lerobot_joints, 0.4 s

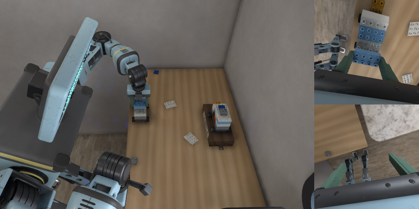R joints 151 52 -92 125 -62 97 -106, 377 -211 295, 0 0 -100, 0 -100 0, 110. L joints 119 81 -90 134 -90 90 -32, 362 348 126, 0 0 -100, 100 9 -1, 62. Torso joints 365. Base. Camera 502 -498 1066, -4 67 -74, 100 6 0
{"right_j1.pos": 150.7, "right_j2.pos": 51.9, "right_j3.pos": -92.4, "right_j4.pos": 124.8, "right_j5.pos": -62.0, "right_j6.pos": 96.9, "right_j7.pos": -105.8, "right_grip.pos": 100, "left_j1.pos": 119.3, "left_j2.pos": 80.9, "left_j3.pos": -89.7, "left_j4.pos": 133.9, "left_j5.pos": -90.0, "left_j6.pos": 89.7, "left_j7.pos": -31.9, "left_grip.pos": 57, "t1.pos": 365.5, "forward.pos": 0.0, "left.pos": 0.0, "turn_left.pos": 0.0}

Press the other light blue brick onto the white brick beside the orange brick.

{"right_j1.pos": 150.7, "right_j2.pos": 51.8, "right_j3.pos": -92.4, "right_j4.pos": 124.8, "right_j5.pos": -62.0, "right_j6.pos": 96.9, "right_j7.pos": -105.7, "right_grip.pos": 100, "left_j1.pos": 117.8, "left_j2.pos": 79.0, "left_j3.pos": -90.1, "left_j4.pos": 134.5, "left_j5.pos": -91.5, "left_j6.pos": 88.6, "left_j7.pos": -28.9, "left_grip.pos": 48, "t1.pos": 365.5, "forward.pos": 0.0, "left.pos": 0.0, "turn_left.pos": 0.0}
